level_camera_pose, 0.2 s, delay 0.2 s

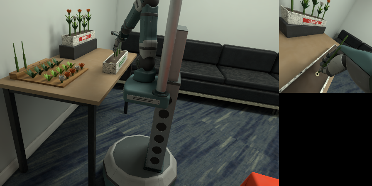R -159 371 1538, -28 96 2, -11 -5 99, 3, tips 15 35 124, 24 51 125, 6 57 125. Base. Camera 1281, 5 43 90, 99 -11 0
R460593635472596502489495599003t500500500i500500500m500500500 B500500500

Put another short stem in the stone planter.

R460594635474596501487495599000t502512496i498495498m499494497
